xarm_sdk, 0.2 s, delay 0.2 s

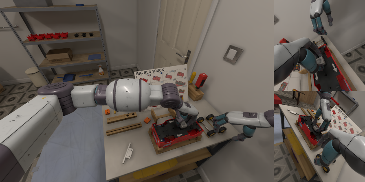R 474 -429 158, 0 0 -100, 65 76 0, 56, tips 22 20 153, 33 96 155, 9 96 154. L 544 -249 130, 0 -3 -100, -30 95 -3, 29, tips 21 -32 153, 34 -81 155, 9 -82 154. Base. Camera 194 2 663, 76 2 -66, 2 -100 0
right.set_servo_cartesian([473.7, -428.6, 158.2, -179.8, 0.2, 139.1])
right.set_gripper_position(399)
right.move_thumb(21.5, 19.9, 153.0)
right.move_index(33.2, 96.3, 154.8)
right.move_middle(8.5, 96.1, 154.3)
left.set_servo_cartesian([543.7, -248.7, 129.9, -178.3, -0.8, -162.8])
left.set_gripper_position(209)
left.move_thumb(20.7, -31.6, 153.1)
left.move_index(33.6, -80.8, 154.6)
left.move_middle(8.5, -81.8, 154.4)
base.move(0.0, 0.0, 0.0)

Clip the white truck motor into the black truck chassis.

right.set_servo_cartesian([473.8, -428.6, 158.0, -179.8, 0.2, 139.1])
right.move_thumb(21.3, 19.9, 152.9)
right.move_middle(8.6, 96.0, 154.2)
left.set_servo_cartesian([543.5, -248.8, 129.1, -178.2, -0.7, -162.8])
left.set_gripper_position(236)
left.move_thumb(20.9, -29.4, 153.2)
left.move_index(33.8, -83.0, 154.7)
left.move_middle(8.7, -83.8, 154.4)
base.move(0.1, -0.1, 0.0)
